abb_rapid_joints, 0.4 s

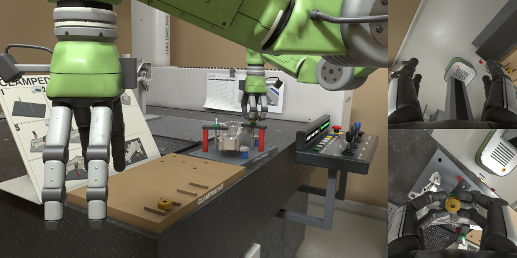R joints 30 -4 43 72 122 145 -29, 444 -408 964, 0 0 -100, -52 86 0, 16, tips 19 -16 131, 18 16 131, -18 16 130, -18 -16 131. L joints 31 -25 83 53 123 144 -148, 414 396 1025, 0 0 -100, 49 -87 0, 126, tips 18 74 147, 18 -74 147, -18 -74 147, -18 74 147. Torso joints 826. Base. Camera 174 664 1157, 40 -89 -20, -91 -42 2
T_ROB_R: MoveAbsJ [30.1,-4.1,43.4,72.3,121.8,145.5,-29.4], vmax, fine, tool0;
T_ROB_R: g_MoveTo 15.6;
T_ROB_R: Set_thumb [18.6,-15.8,131.0];
T_ROB_R: Set_index [18.4,15.8,130.8];
T_ROB_R: Set_middle [-18.4,15.7,130.2];
T_ROB_R: Set_ring [-18.4,-15.6,130.8];
T_ROB_L: MoveAbsJ [30.9,-25.4,83.2,53.2,123.1,143.9,-148.2], vmax, fine, tool0;
T_ROB_L: g_MoveTo 126.1;
T_ROB_L: Set_thumb [18.4,74.0,146.6];
T_ROB_L: Set_index [18.4,-74.1,146.5];
T_ROB_L: Set_middle [-18.4,-74.1,146.5];
T_ROB_L: Set_ring [-18.4,74.1,146.5];
Set_torso [826.4];
Set_base [0.0,0.0,0.0];

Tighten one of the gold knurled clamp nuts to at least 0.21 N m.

T_ROB_R: MoveAbsJ [30.1,-8.6,52.8,64.8,126.3,139.8,-80.0], vmax, fine, tool0;
T_ROB_R: g_MoveTo 16.0;
T_ROB_R: Set_thumb [18.1,-15.7,130.8];
T_ROB_R: Set_index [18.4,15.9,130.9];
T_ROB_R: Set_middle [-18.4,15.5,130.1];
T_ROB_R: Set_ring [-18.4,-16.1,130.9];
Set_base [0.0,0.1,0.0];
